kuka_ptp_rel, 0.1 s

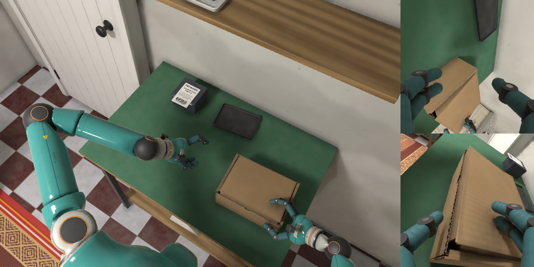R joints 47 66 -36 100 123 -54 -10, 472 -141 932, 8 86 -50, 84 21 50, 68, tips 0 -42 145, 12 41 147, -12 46 147. L joints 101 87 -93 135 -132 41 79, 489 174 1004, 64 -36 -68, 69 -11 71, 68, tips 0 43 145, 12 -42 147, -12 -42 146. Torso joints 463. Base. Camera 68 -138 2007, 41 30 -86, 59 -80 0

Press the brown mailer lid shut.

R: PTP_REL {A1 0.12, A2 -0.02, A3 -0.26, A4 0.09, A5 -0.25, A6 0.24, A7 0.12}
R: GRIP(66.3)
L: PTP_REL {A1 -2.27, A2 0.37, A3 0.56, A4 1.29, A5 -6.35, A6 4.26, A7 3.58}
L: GRIP(68.2)
